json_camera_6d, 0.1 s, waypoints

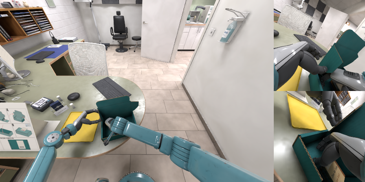R -164 258 610, -2 73 68, -67 -52 53, 35, tips 13 19 124, 21 68 125, 4 70 124. L -235 159 573, 90 5 43, 27 70 -66, 38, tips 16 -19 125, 21 -72 126, 4 -72 126. Base. Camera 1376, 0 -72 -70
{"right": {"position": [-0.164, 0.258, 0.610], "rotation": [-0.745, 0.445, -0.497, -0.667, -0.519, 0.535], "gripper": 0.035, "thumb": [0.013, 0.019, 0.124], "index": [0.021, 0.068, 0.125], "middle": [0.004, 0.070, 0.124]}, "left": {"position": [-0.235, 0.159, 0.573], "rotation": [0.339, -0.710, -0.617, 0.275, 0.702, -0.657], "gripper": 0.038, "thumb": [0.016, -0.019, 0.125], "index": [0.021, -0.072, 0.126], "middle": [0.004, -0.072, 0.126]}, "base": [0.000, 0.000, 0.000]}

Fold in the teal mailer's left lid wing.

{"right": {"position": [-0.160, 0.271, 0.622], "rotation": [-0.747, 0.447, -0.491, -0.664, -0.526, 0.531], "gripper": 0.020, "thumb": [0.015, 0.027, 0.124], "index": [0.021, 0.068, 0.125], "middle": [0.004, 0.071, 0.125]}, "left": {"position": [-0.225, 0.150, 0.572], "rotation": [0.337, -0.713, -0.615, 0.276, 0.699, -0.660], "gripper": 0.040, "thumb": [0.017, -0.018, 0.125], "index": [0.021, -0.072, 0.126], "middle": [0.004, -0.073, 0.126]}, "base": [0.000, 0.000, 0.000]}
